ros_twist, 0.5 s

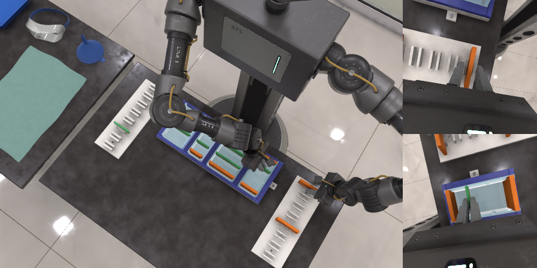R 286 199 49, 0 44 -90, 100 0 0, 5. L 242 391 34, 0 -44 -90, -100 0 0, 30. Base. Camera 712 204 1454, -27 -18 -95, -57 82 1

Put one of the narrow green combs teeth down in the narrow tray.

right_twist: {linear: {x: -0.001, y: 0.000, z: 0.000}, angular: {x: 0.00, y: -0.01, z: 0.00}}
right_gripper: {position: 0.030}
left_twist: {linear: {x: -0.001, y: -0.001, z: 0.000}, angular: {x: 0.00, y: 0.00, z: 0.00}}
left_gripper: {position: 0.000}
cmd_vel: {linear: {x: 0.000, y: 0.000}, angular: {z: 0.000}}
